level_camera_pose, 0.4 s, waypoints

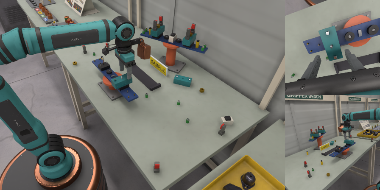R -83 623 845, 0 100 0, -52 0 86, 66. Base. Camera 787, 0 67 74, 100 0 0
R479656461500600500448500586066 B500500500

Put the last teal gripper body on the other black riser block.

R518656477500600500492500600066
